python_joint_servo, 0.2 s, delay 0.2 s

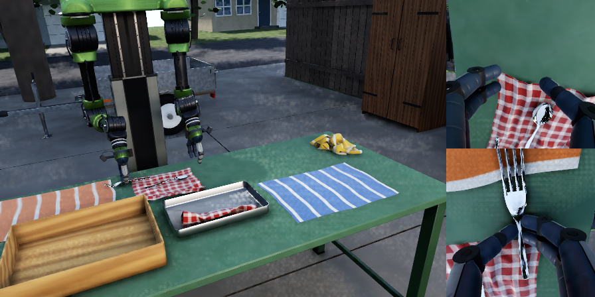R joints -11 -11 114 -8 -65 -167, 448 -161 19, -2 0 -100, -100 2 2, 3, tips 0 -11 146, 12 9 146, -12 9 147. L joints -13 -3 115 -11 -77 -163, 476 150 67, -7 0 -100, 99 9 -7, 46, tips 0 32 146, 12 -31 147, -12 -32 147. Torso joints 638. Base. Camera 1791 -231 673, -86 33 -39, 38 92 -5
right.servo_j([-0.197, -0.199, 1.994, -0.147, -1.126, -2.906])
right.gripper.move(0.003)
right.move_thumb(0.000, -0.011, 0.146)
right.move_index(0.012, 0.009, 0.146)
right.move_middle(-0.012, 0.009, 0.147)
left.servo_j([-0.224, -0.059, 2.011, -0.194, -1.348, -2.845])
left.gripper.move(0.046)
left.move_thumb(0.000, 0.032, 0.146)
left.move_index(0.012, -0.031, 0.147)
left.move_middle(-0.012, -0.032, 0.147)
torso.move(0.638)
base.move(0.000, 0.000, 0.000)

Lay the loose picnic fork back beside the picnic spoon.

right.servo_j([-0.201, -0.196, 2.011, -0.149, -1.146, -2.906])
right.gripper.move(0.000)
right.move_thumb(0.000, -0.006, 0.144)
right.move_index(0.012, 0.005, 0.145)
right.move_middle(-0.012, 0.002, 0.144)
left.move_middle(-0.012, -0.031, 0.147)
